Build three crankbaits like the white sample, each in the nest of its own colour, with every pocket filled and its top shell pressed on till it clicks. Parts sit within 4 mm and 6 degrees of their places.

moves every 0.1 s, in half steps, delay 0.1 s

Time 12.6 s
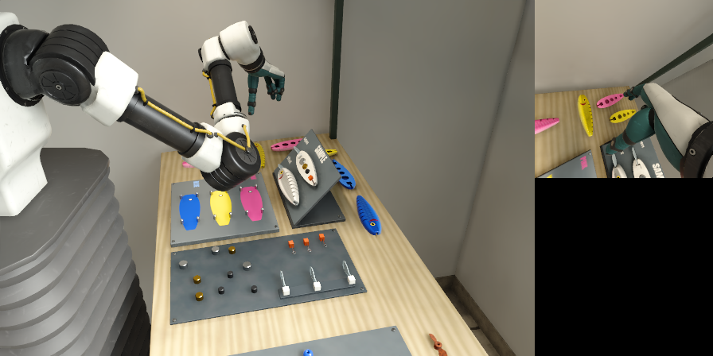C532 R496617529500600500555500583096t515488623i523606624m506606625r490540566l479539559e480611439

hold
hold
hold
R502498501t500501500i500499500m500499500
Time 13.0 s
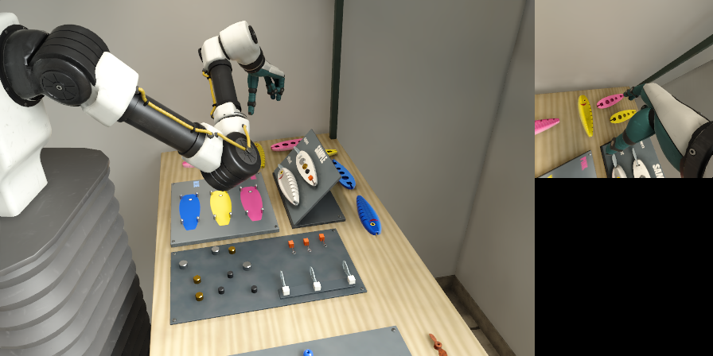C532 R496617528500600500555500583096t515488623i523606624m506606625r490540566l479539559e480611439

R527508498500506500500t500512501i500485501m500488500
R557520496500514500500
R584530498500520500500t500514501i501487500m500488500
R595532499501522498500t500511500i501496500m500488500
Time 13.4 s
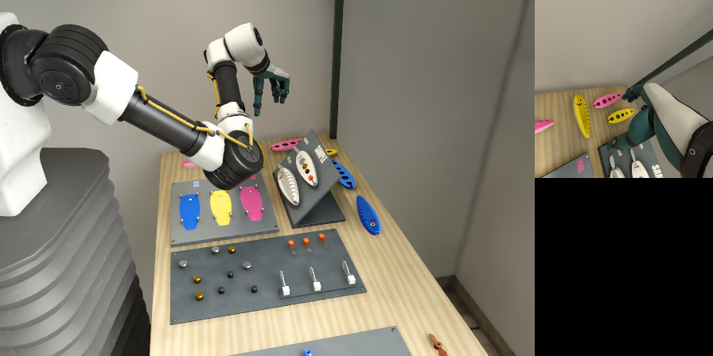C532 R502619528500600500559500581083t515497624i523593625m506597625r490540566l479539559e483609437

R602534500501524498500t500505500i500495500m500494500
R602534497501524498500t500505500i500495500m500495500
R604536498501524498500t500506500i500497500
R602536497501524498500t501523498i499490500m500489499r500500498l500500498
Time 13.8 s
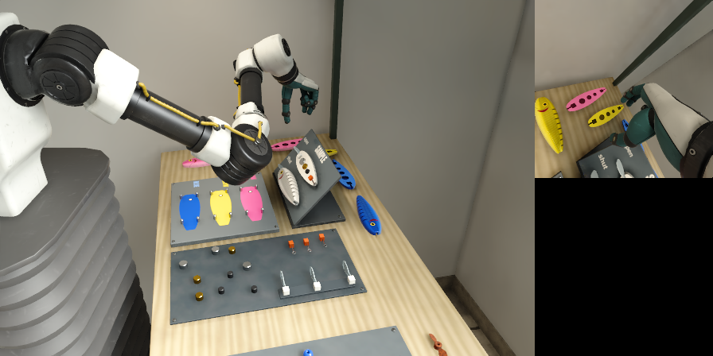C532 R522627528500600500571500571065t515506624i524586625m506587625r490540566l479539559e486605436

R600540490500528500500t500508500i500495500m500495499r500500499l500500499
R594542478500530500500t500495500i500501500m500501500r500500501l500500501
R581548460500534497500r500500501
R567548441500536497500
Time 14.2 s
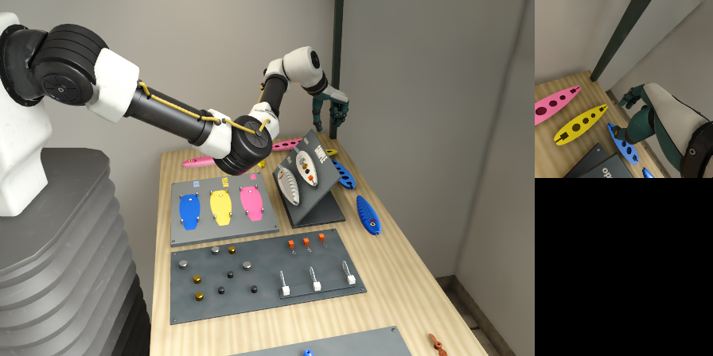C532 R542635527499600500582501557048t515517624i524580625m506581625r490540566l479539559e486603442

R552548429500538497500
R541544426501538498500
R531538435501532498500
R523528452500524500500
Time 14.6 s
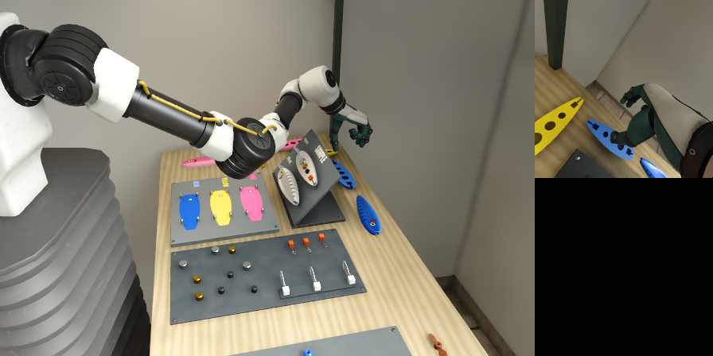C532 R554646515500600500594500534060t515510624i524584625m506585625r490540566l479539560e488603437

R511512473
R503500490498504499500
R497496498
hold
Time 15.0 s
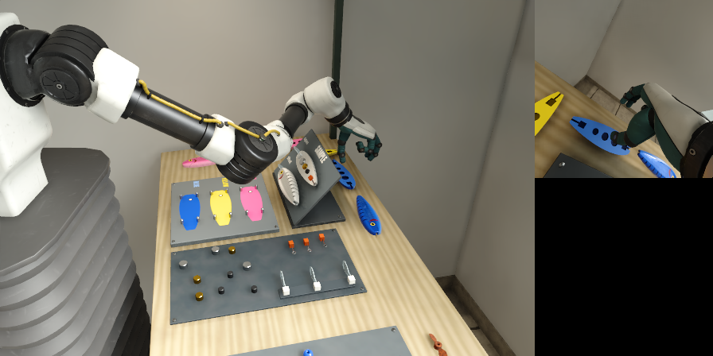C532 R558650508500600500597500524060t515510624i524584625m506585625r490540566l479539560e489603433

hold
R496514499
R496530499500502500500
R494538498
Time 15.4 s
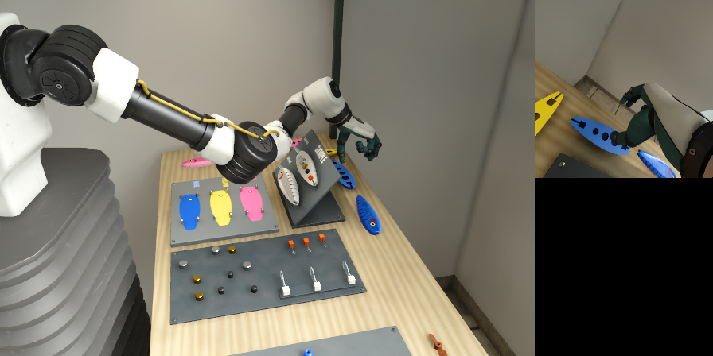C532 R558651508500600500597500524060t515510624i524584625m506585625r490540566l479539560e488604434

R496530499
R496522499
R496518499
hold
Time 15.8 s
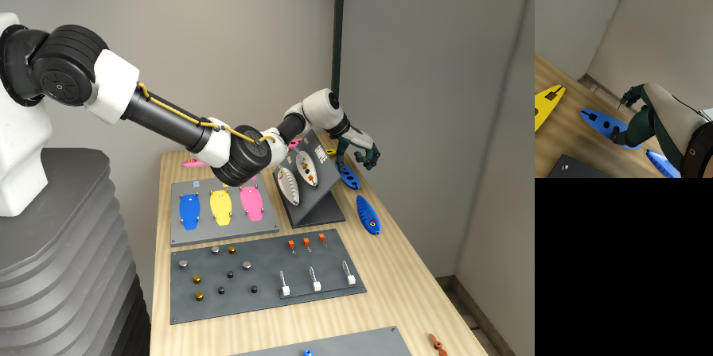C532 R557658508500600500597500523060t515510624i524584625m506585625r490540566l479539560e485606436

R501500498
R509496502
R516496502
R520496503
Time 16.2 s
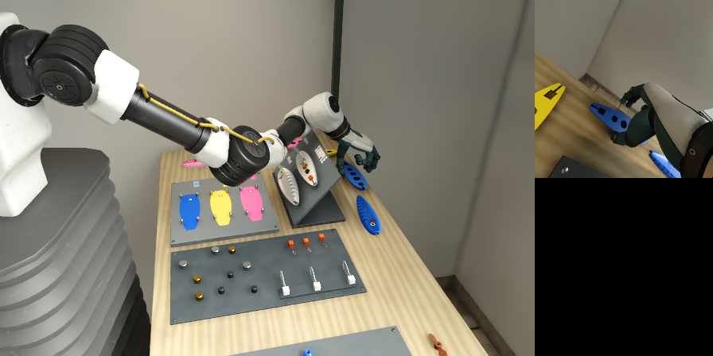C532 R558660508500600500597500523060t515509624i524584625m506585625r490540566l479539560e485607437

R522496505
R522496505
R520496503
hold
